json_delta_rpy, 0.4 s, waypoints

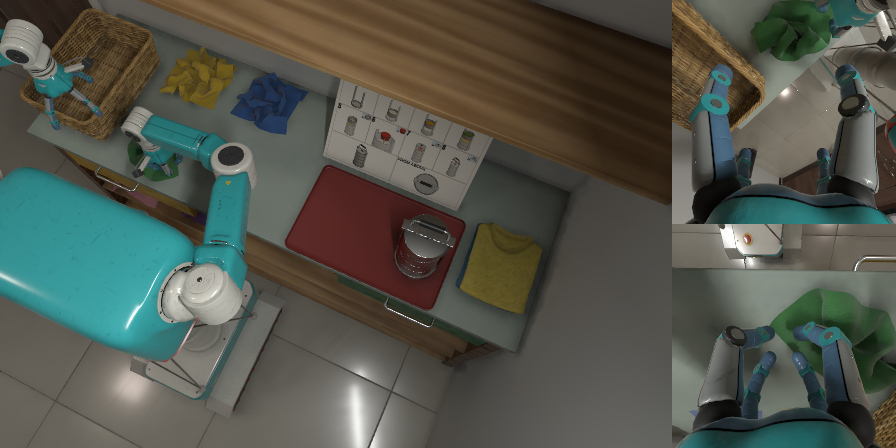R 357 122 48, 1 0 -100, 71 70 1, 32, tips 0 -23 123, 22 0 123, 0 23 123, -22 0 123. L 339 298 275, -1 0 -100, 0 -100 0, 126, tips 0 73 123, 73 0 123, 0 -73 123, -73 0 123. Base. Camera -44 -583 1330, 31 14 -94, 40 -92 0

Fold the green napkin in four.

{"right": {"position": {"x": -3.9, "y": -1.5, "z": -33.5}, "rotation": {"roll": -0.2, "pitch": -0.4, "yaw": 0.3}, "grip": 0.26, "thumb": {"thumb_x": 0.0, "thumb_y": 0.4, "thumb_z": -0.2}, "index": {"index_x": 0.3, "index_y": 0.0, "index_z": 0.1}, "middle": {"middle_x": 0.0, "middle_y": 0.3, "middle_z": 0.1}, "ring": {"ring_x": -0.3, "ring_y": 0.0, "ring_z": 0.1}}, "left": {"position": {"x": 0.1, "y": 0.0, "z": -0.2}, "rotation": {"roll": 0.0, "pitch": 0.1, "yaw": 0.0}}}
